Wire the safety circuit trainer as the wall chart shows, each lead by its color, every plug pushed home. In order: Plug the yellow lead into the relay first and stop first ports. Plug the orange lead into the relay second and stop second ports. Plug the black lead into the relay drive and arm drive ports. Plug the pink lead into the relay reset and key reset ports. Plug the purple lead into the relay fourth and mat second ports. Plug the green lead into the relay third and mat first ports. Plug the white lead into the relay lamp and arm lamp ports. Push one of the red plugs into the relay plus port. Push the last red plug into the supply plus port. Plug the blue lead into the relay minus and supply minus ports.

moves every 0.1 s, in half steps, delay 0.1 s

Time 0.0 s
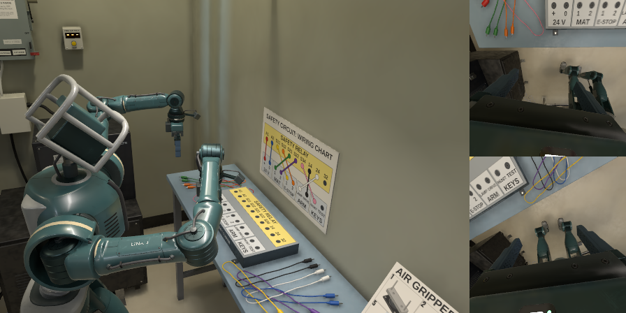C525 R489668499500600500516500401110e484636428 L448661611500600499516499401110e374618610

hold
R500496500 L500496500
R500482500e500482500 L500482500e500482500
R500466500e500464500 L500466500e500464500
R500452500e500454500 L500454500e500454500
R500448500e500452502 L500448500e500452498
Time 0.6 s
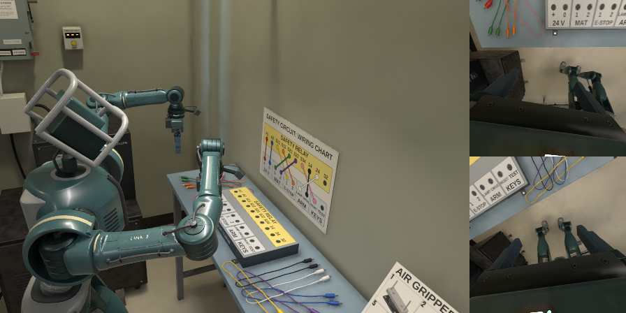C525 R489663499500600500516500401110e484632428 L448656611500600499516499401110e374614609

R500450500e500452502 L500448500e500454498
R500456500e500458500 L500456500e500458500
R500460500e500460500 L500460500e500460500
R500462500e500462500 L500462500e500460500
R500468500e500464498 L500468500e500464502
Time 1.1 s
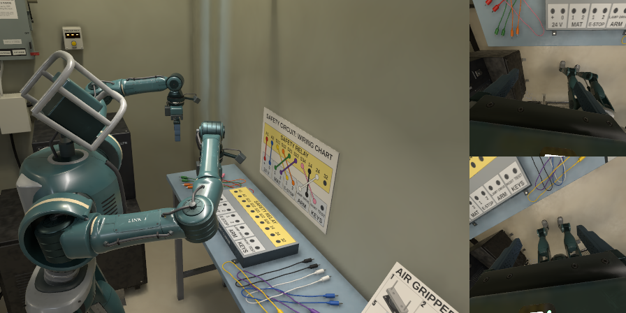C525 R489650499500600500516500401110e484620428 L448643611500600499516499401110e374602609

R500480500e500474498 L500480500e499474504
hold
hold
R500500500
hold
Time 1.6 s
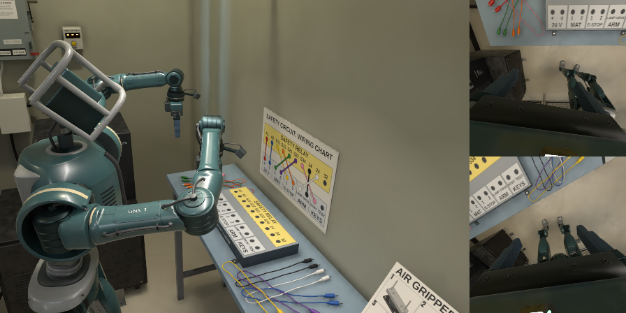C525 R489647499500600500516500401110e484615428 L448640611500600499516499401110e374597610

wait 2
L500502502
L498506502498496498500
L495512503494494497500
L495518503493494495500
L495522503491492494500
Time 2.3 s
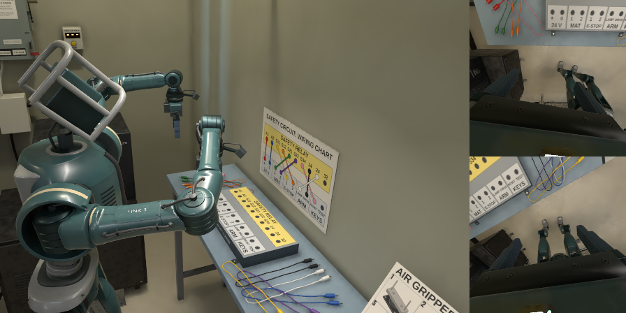C525 R489647499500600500516500401110e484615428 L447642612501600497519497402110e372599610

L498528500491492494500e486536510
L501532496489492494500e490540510
L508534491487494492500e494544511
L513534484487494492500e498548512
L518536477487496494500e506552513
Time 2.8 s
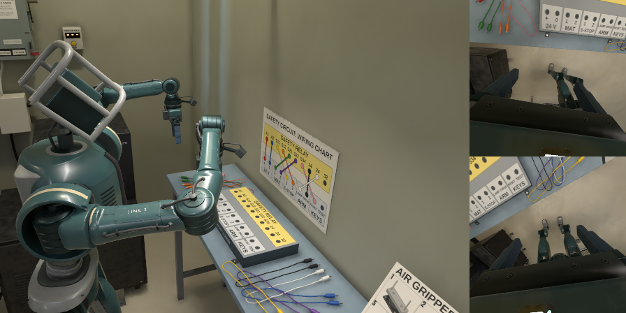C525 R489647499500600500516500401110e484615428 L448650611509599487525485404110e369608613

L525536472487498494500e516550513
L530532467487500494500e518546511
L533528461489502494500e527540511
L536522457491504494500e529534511
L538516456493506495500e533530508
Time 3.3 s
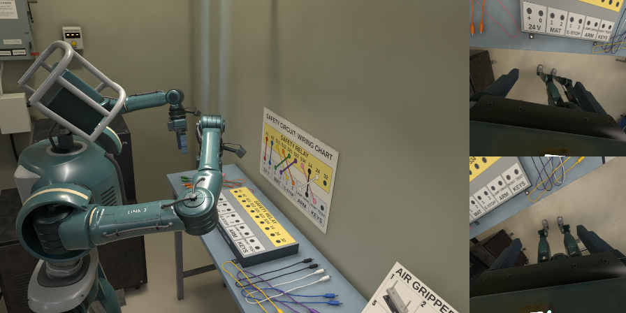C525 R489646499500600500516500401110e484615428 L456658602514596476524473407110e373621616

L536512457495508495500
L534508457497508495500
L529504460499506496500e530514503
L524502468499506496500e528508503
Re498498498 L521500473e522500502
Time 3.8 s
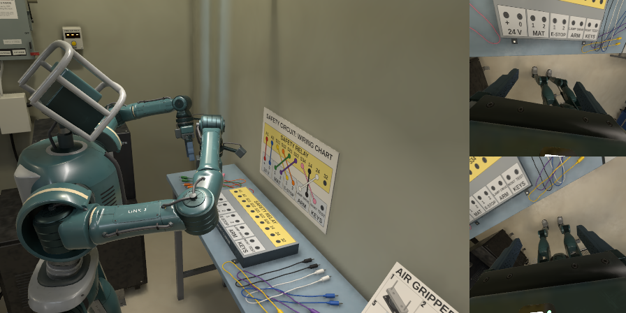C525 R489646499500600500516500401110e484615428 L464661590517594472517469406110e382628617

Re498500498 L516500478500504498500e518496501
L511498486
L505500493
hold
hold
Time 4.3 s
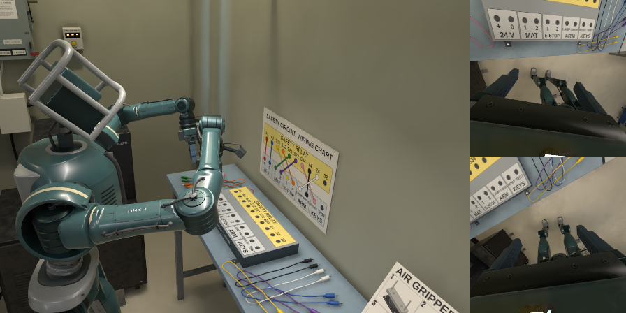C525 R489647499500600500516500401110e484615428 L467661586517594471514469406110e387628618

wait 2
R498500502502502502500
R491502505505502507500
R486504508508504512500
R482504509512508514500e500506488
R478504512513510518500e499502482
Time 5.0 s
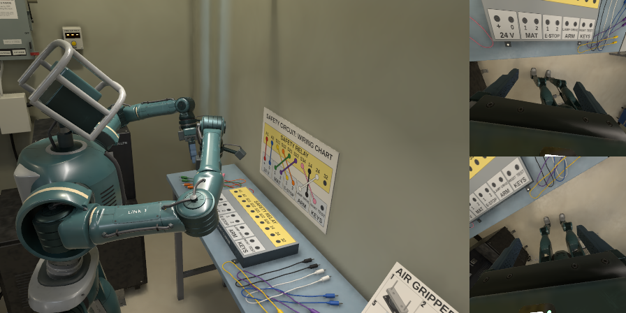C525 R487647500495600503515504401110e485616427 L467660586517594471514469406110e387628618

R471500513516512523500e501508484
R466496519519516530500e501510482
R462494520521518534500e500512476
R460486521521522540500e500518474
R457478523523526545500e499518469
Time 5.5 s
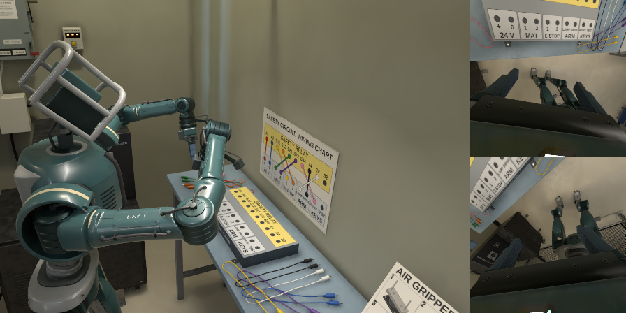C525 R479647504474594521498521402110e485618422 L468660586517594471514469406110e387628618

R457466525524528551500e498520465
R461456524523532557500e498522467
R468444523522534563500e496522465
R478432523521538568500e494524462
R491420519518540574500e493522458 Le502500500
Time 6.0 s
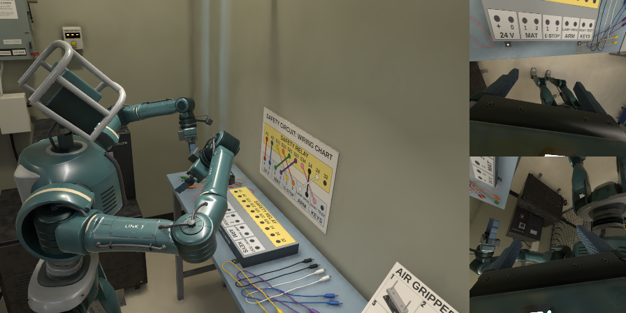C525 R468636511443566550458530414110e484623413 L467661586517594471514469406110e387628618

R507412515517542580500e491524456
R527408509516542586500e488524453
R547408500512542593500e484526451
R570412492509542599500e483528455
R592420483509540603500e480526452
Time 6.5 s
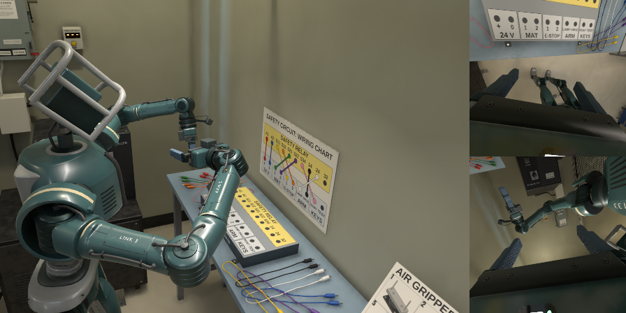C525 R473613514441509580419489442110e481629402 L467661586517594471514469406110e387628618

R612436473508540609500e478524452
R626456461507538613500e476526453
R639482449507536615500e472524451
R645508438508534619500e471520454
R640540431510532621500e468516452
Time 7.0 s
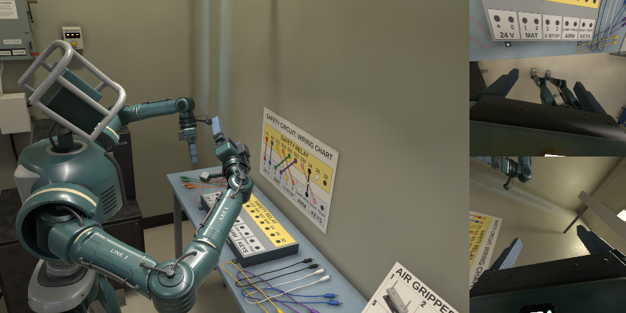C525 R504598505491465593452419466110e475635389 L467660586517594471514469406110e387628618

R629564423510530619500e467516456
R612578414509530615500
R587570407507530601500
R560560401503528588500e456478448
R536552399503526580500e454470449
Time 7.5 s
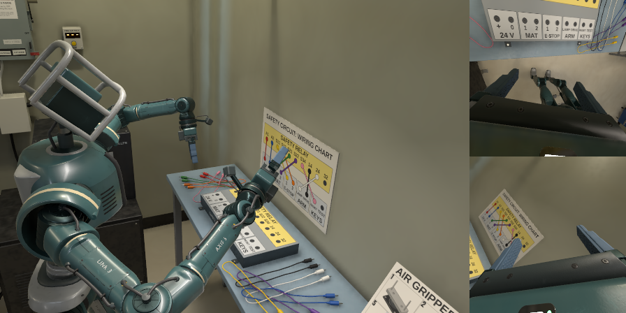C525 R535614484550482585538417460110e466637376 L468660586517594471514469406110e387628618

R512554405501524575500
R494556408503522576500
R472556416504516574500
R454556423504514574500
R443560427504514574500
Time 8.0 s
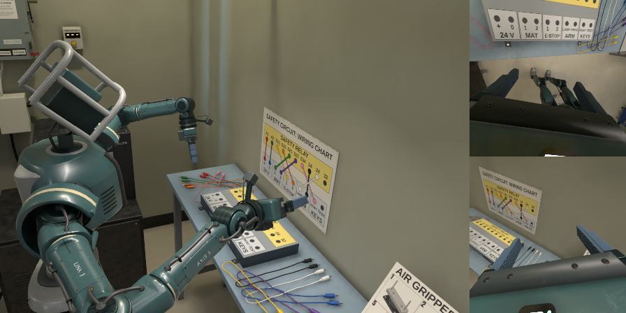C525 R537629458565524572574461446110e452630363 L468660586517594471514469406110e387628618

R441564429502518573500
R449566428496522568500
R455562429493524564500
R457558432492524557500
R455550433489526553500
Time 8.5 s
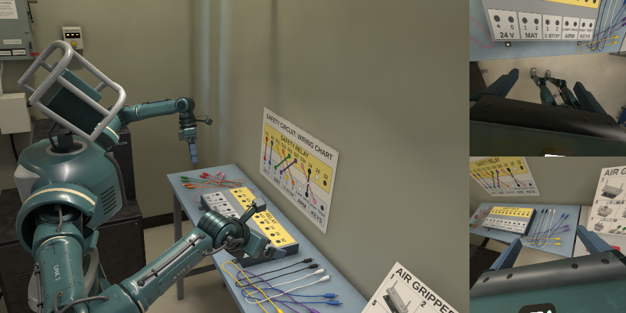C525 R522646438549563561572511431110e440628357 L467660586517594471514469406110e387628618

R454542437488526549500
R453534443490524545500
R455530446491522541500
R456522450490520537500
R459518456488518532500
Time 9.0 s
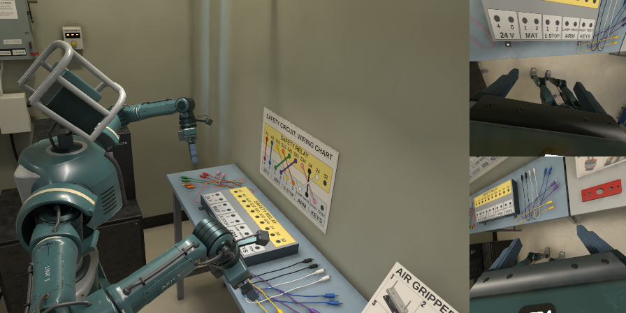C525 R509657422528585545544531416110e434627354 L467660586517594471514469406110e387628618

R462514463489516529500
R467510468492514525500
R472506473493512519500
R477504478493510515500
R482502485496506511500
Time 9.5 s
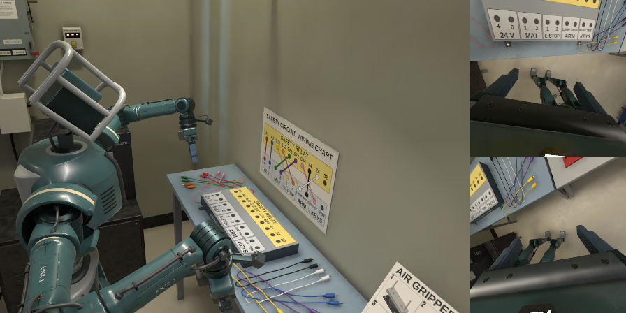C525 R499660412511593535523532408110e432627353 L467660586517594471514469406110e387628618

R490502490497504508500
R495502495
hold
hold
hold
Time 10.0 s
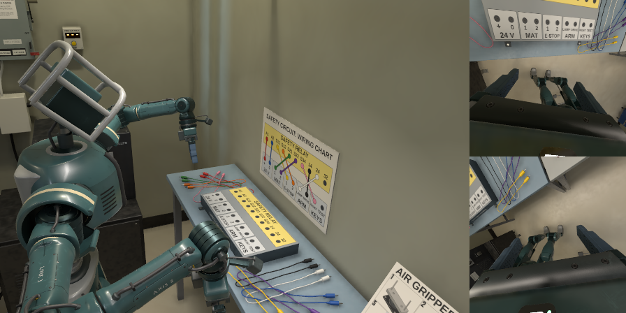C525 R497660409507594532518530406110e431627353 L467660586517594471514469406110e387628618

B501501501
B505505504
B511512508
B518518513
B523523517
B526528521
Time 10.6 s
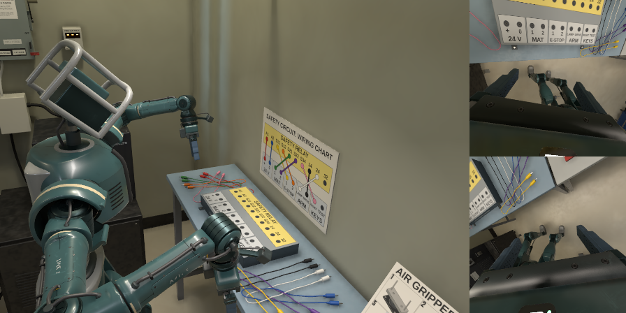C525 R503660419506594532520531407110e437627359 L469660595518594472517469406110e387628623

B530532523
B532534525
B534536526
B534536526
B534536526
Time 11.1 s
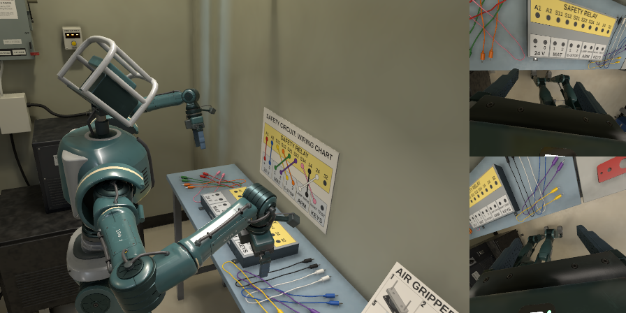C525 R522661451503594533529531409110e461627384 L472661623520594474525469408110e388628642

B532535526
B530532524
B527528520
B522523517
B517518513
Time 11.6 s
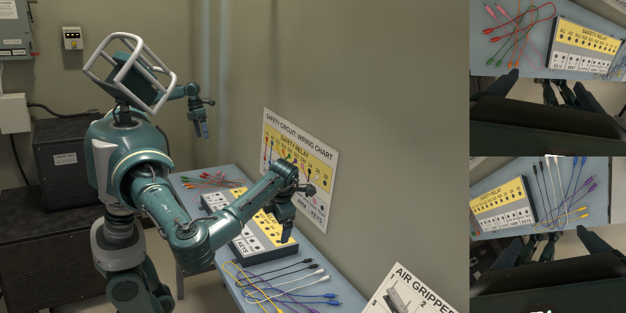C525 R537661483500595533537530412110e483627412 L472661650522594475533469411110e386628663

B511512509
B506506504
hold
hold
hold
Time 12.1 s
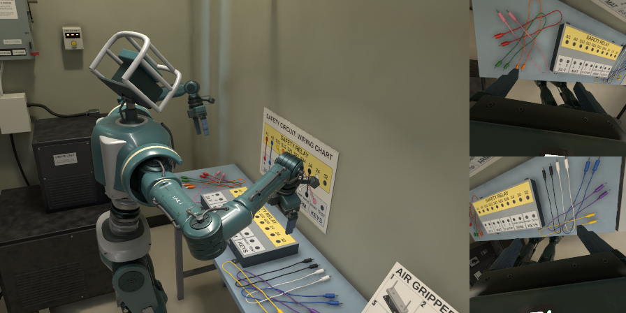C525 R540661491499595533539530413110e489627422 L471660657523594476535469412110e385628669

hold
R500500500500500500460
R500506498496496499460
R499512496492490501460
R497522493488482500460
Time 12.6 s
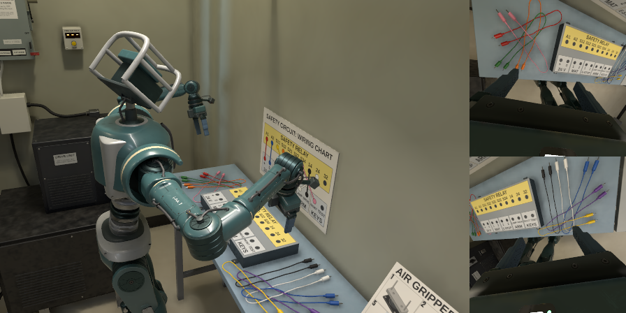C525 R540661491499595531541529413090e489627422 L471660657523594476535469412110e385628669

R498528489484476499460
R498534487482470501460
R498536487480470501460
R498536487478470500462
R498536486478470500500
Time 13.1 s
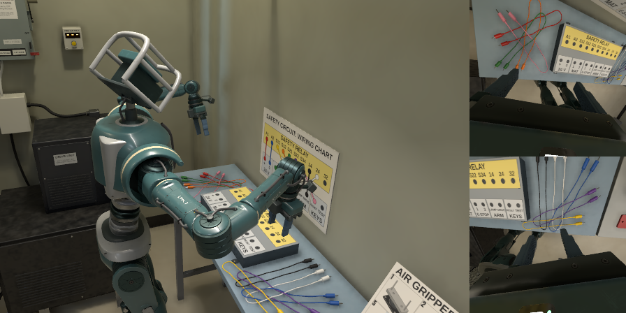C525 R539670488493599514561516422045e493628425 L471660657523594476535469412110e385628669

R498536487480470501500
R498536487480470501500
R498534487478468500500
R498534487478468498500
R498536487478470500500
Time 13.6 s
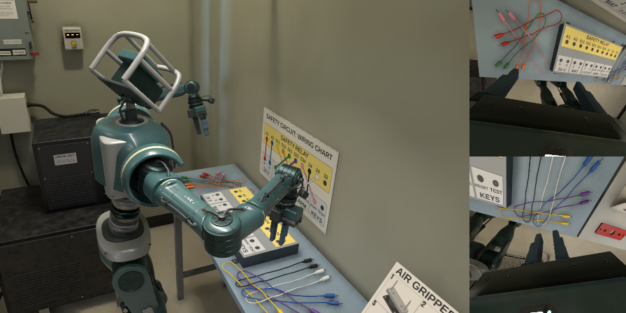C525 R539679484491599492581502442021e498630428 L471660657523594476535469412110e385628669

R498536487480470501500
R498536487480468501500
R498534487480470499500
R498534487480470499500
R498536489478470500500
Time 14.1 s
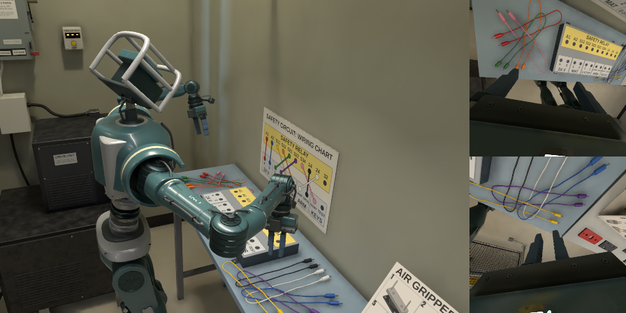C525 R538689481497596471594493468021e502633432 L471660657523594476535469412110e385628669

R498536487478470500500
R498534489480468501500
R498534487480468501500e510506512
R500534490480470501500
R500534490480470499500
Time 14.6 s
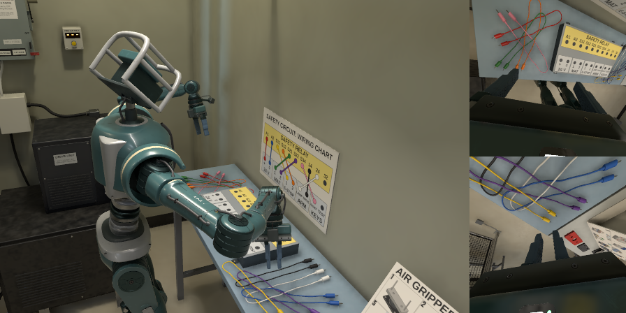C525 R538698478508588453600490498021e505636435 L471660657523594476535469412110e385628669

R498536489478470500500
R498536489478470500500
R500534490480470501500
R499534492480468501500
R499536496480470499500
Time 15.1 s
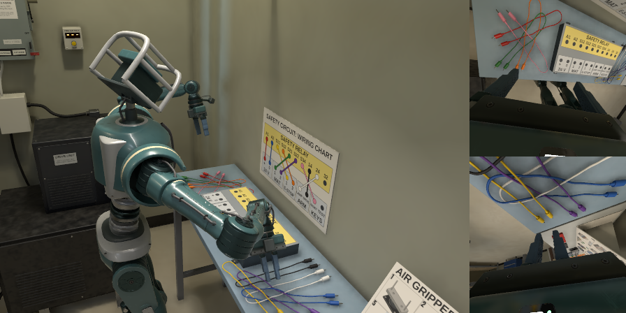C525 R537708475523577441596493528021e507640438 L471660657523594476535469412110e385628669

R500536498480470499500
R502532500482472501500
R500524500488480500500
R500516500492488501500
R500508500496494499500
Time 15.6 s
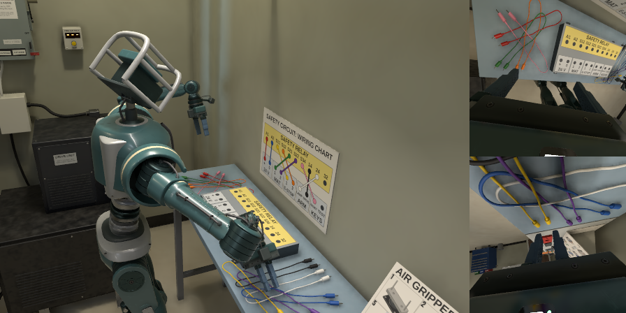C525 R537716474538568437586499551021e509645442 L471660657523594476535469412110e385628669

R500502500498498500500
hold
hold
R505508493
R511516484
R517524474
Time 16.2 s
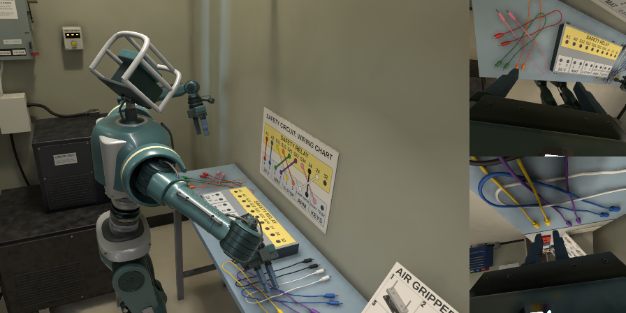C525 R538717474539567437585500552021e509645443 L471660657523594476535469412110e385628669

R522528469
R522532465
R520530467
R515528474e498500498
R511524484e502498500
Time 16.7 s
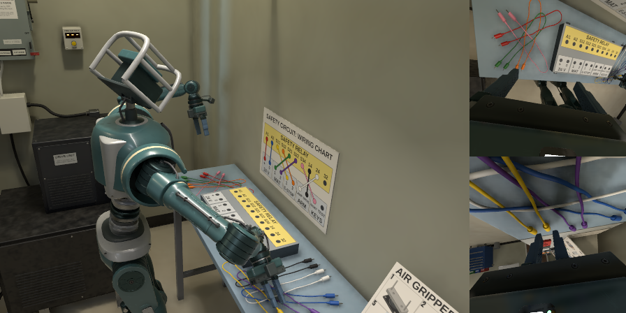C525 R543725466539567436585500552021e507646440 L471660657523594476535469412110e385628669

R510518490
R505512493
hold
hold
R500500500
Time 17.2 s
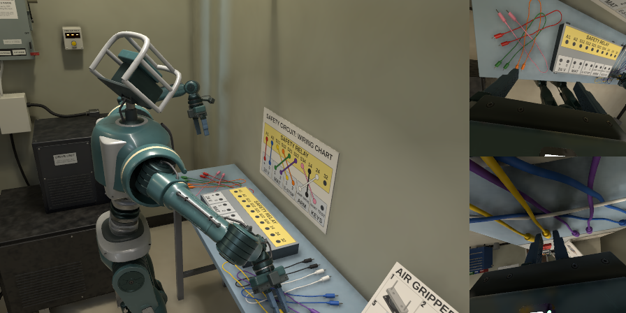C525 R545729463539567437585500552021e507646440 L471660657523594476535469412110e385628669

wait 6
R500502498
R500506498
R500508500
R500510502
R500500500
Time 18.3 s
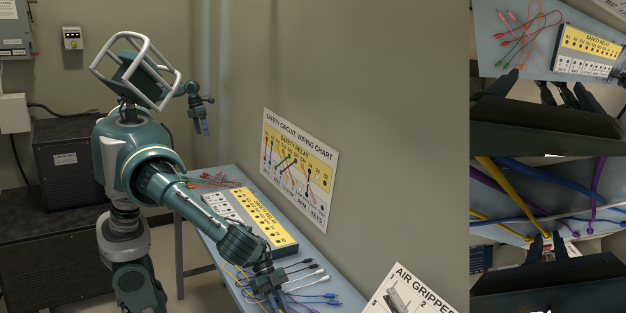C525 R545730462539567436585500552021e508647441 L471660657523594476535469412110e385628669

hold
hold
hold
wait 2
R500500500500500500479
hold
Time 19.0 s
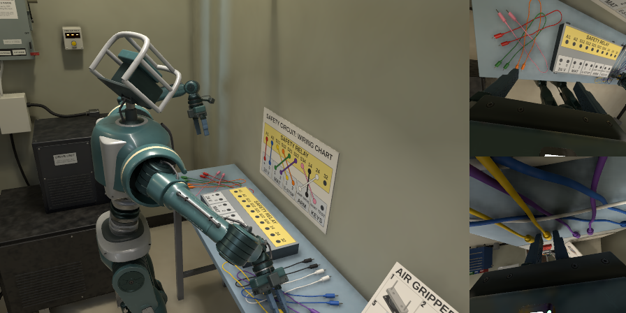C525 R545730462539567436585500552021e507647441 L471660657523594476535469412110e385628669

hold
hold
hold
hold
R500494500 L507500485502502498460
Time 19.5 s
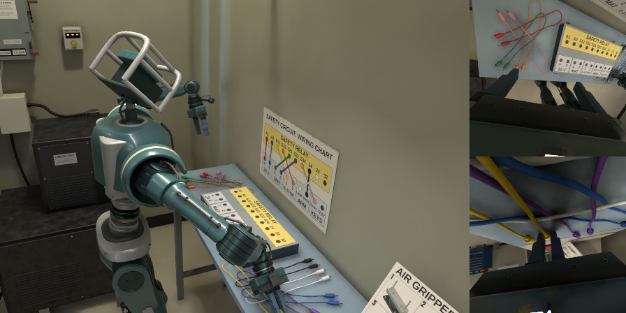C525 R545730462539567436585500552012e507647441 L471660657523594476535469412110e385628669

R500484500502500498500 L516500468505504495460
R500470502505500497500 L528500444510506490460
R498456502505502497500 L536500423513508486460
R497438504509504493500 L542500410515508484460
R499422506514506490500 L547500405517510485460
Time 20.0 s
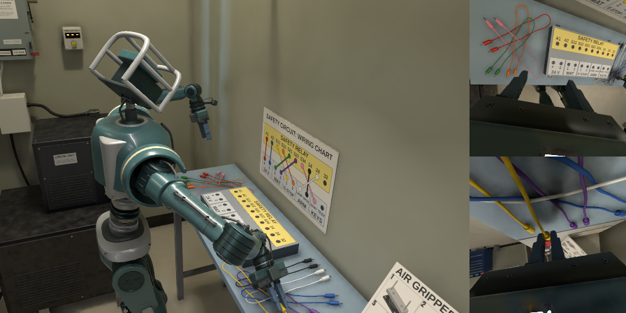C525 R545722463540568439586497552012e506644437 L477661643530594482528474408072e389629670

R498408510518506489500 L547500403517510485468
R496402511522508488500 L547500403515510482500
R496398513525508484500 L545502404515510482500e596510496
R496394513525508482500 L545502404517510483500e608504488
R496394513525508484500 L547500405517510483500
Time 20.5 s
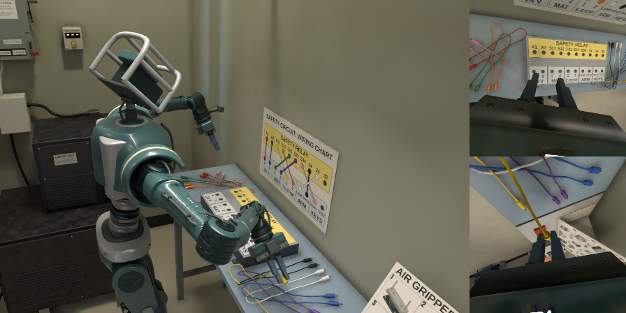C525 R544696466545574450587476543012e496634427 L490661617543590494517485402036e412633671

R496396513527510484500 L547500405515512484500
R496396513527510484500 L544500408515510484500
R498394514527510484500 L541498416515508484500
R497396516529508485500 L530500434510508488500
R495396515529508487500 L520500457507506493500
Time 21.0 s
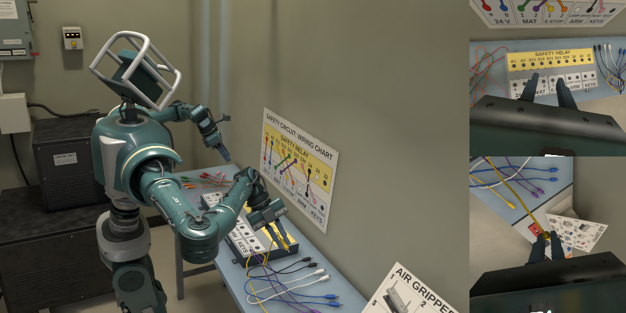C525 R543668470553578466585454526012e486628420 L501661593555583502507498400036e443635662

R495394515529510487500 L509500481
R495394515529510487500
R495396515528510489500
R495398515528510491500
R497396516530508489500
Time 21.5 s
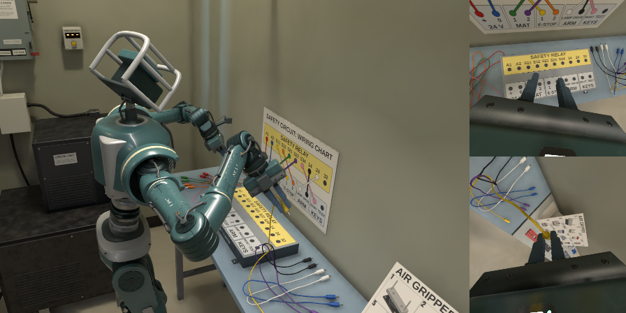C525 R541639474560578482580440505012e484625419 L503661589557582503505500400036e450635657

R497396516530508489500
R497394516530510489500e525474519
R497396516530510491500e529468521
R495394515530508491500
R495396517530508491500
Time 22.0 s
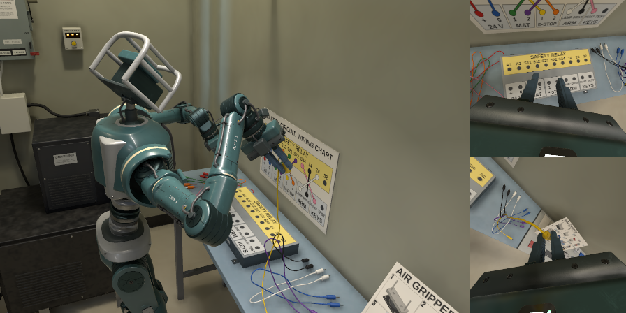C525 R540611479566575499574435480012e491619423 L503661589557582503505500400036e449635657

R497394518532508491500e518452523
R497394516532508493500e509446520
R495394515532508493500e506442523
R495396517531508495500e506444525
R497396518531506495500e500442526
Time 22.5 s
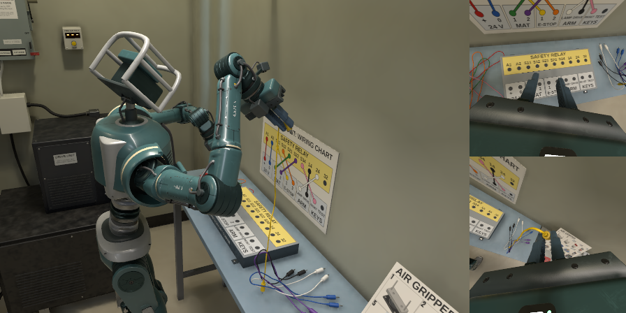C525 R539582483571569515567441456012e496606430 L503661589557582503505500400036e449635657

R497396518532506493500e496442526
R495398515532508493500e497446530
R495402515529508495500e497448532
R498418514525506496500
R500432512519504495500
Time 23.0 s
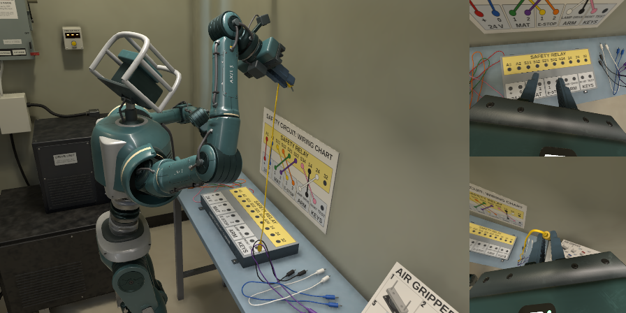C525 R538555488575560528562453437012e495591438 L503661589557582503505500400036e449635657

R499454506515502496500
R499470504511502498500
R500484502
hold
hold
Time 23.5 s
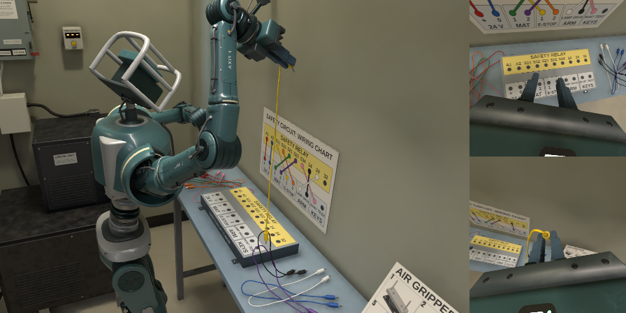C525 R538545489576556532559459431012e495584443 L503661589557582503505500400036e449635657

hold
hold
hold
hold
R502502502
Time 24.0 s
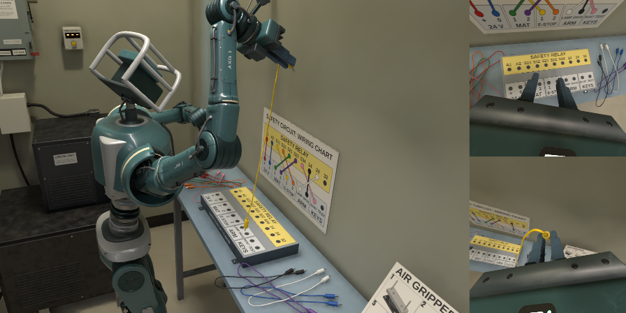C525 R538546489576556532559459431012e495584443 L503661589557582503505500400036e449635657

hold
R500500500
hold
hold
hold
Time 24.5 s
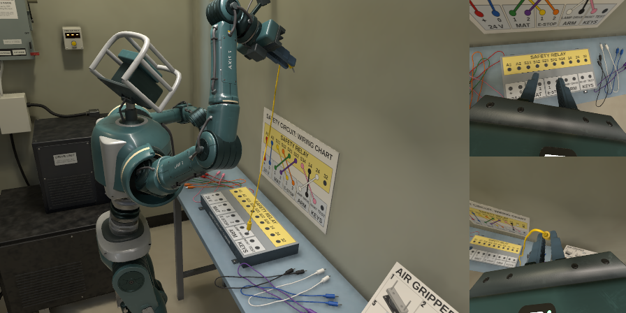C525 R538546489576556532559459431012e495585443 L503661589557582503505500400036e449635657

hold
hold
hold
hold
hold
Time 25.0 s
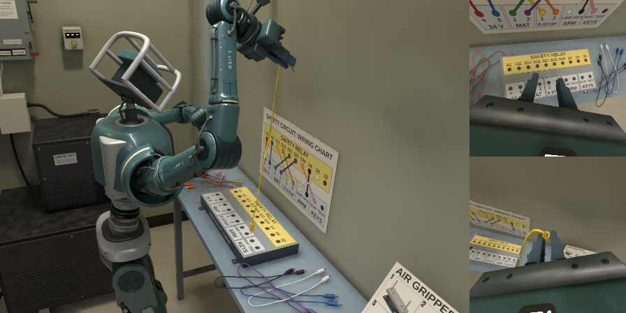C525 R538546489576556532559459431012e495585443 L503661589557582503505500400036e449635657

hold
hold
hold
hold
hold
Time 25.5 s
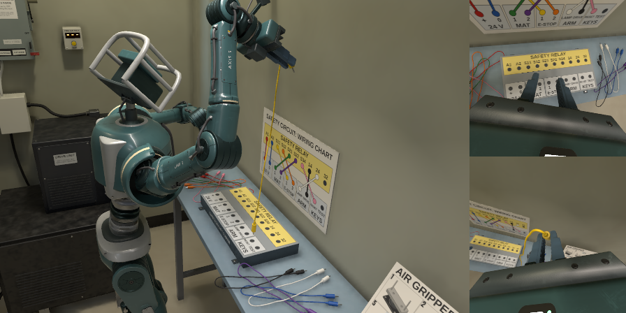C525 R538546489576556532559459431012e495585443 L503661589557582503505500400036e449635657

hold
hold
R499500508502500500500
R497500518
R493500531504498503500
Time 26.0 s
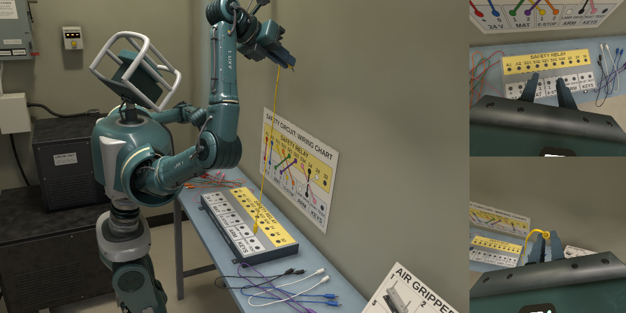C525 R538546490576556533559459431012e495584443 L503661589557582503505500400036e449635657

R491500541506496503500
R489502555506496503500
R485502566507494505500
R480500580507494505500e507480530
R478500590509494508500e506478536
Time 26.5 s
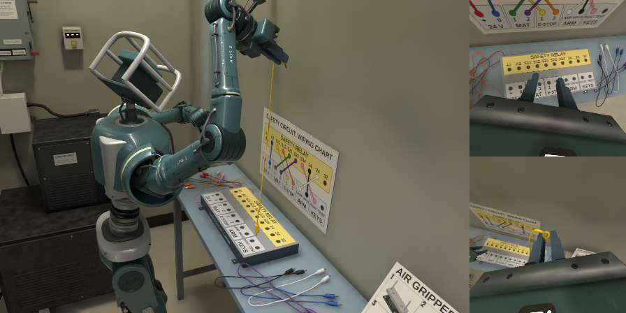C525 R535546504573556538563465431012e497582448 L503661589557582503505500400036e449635657

R476502603511494508500e509476544
R475502611511492508500
R474502613511492508500
R475500611513492508500
R474502613513492508500
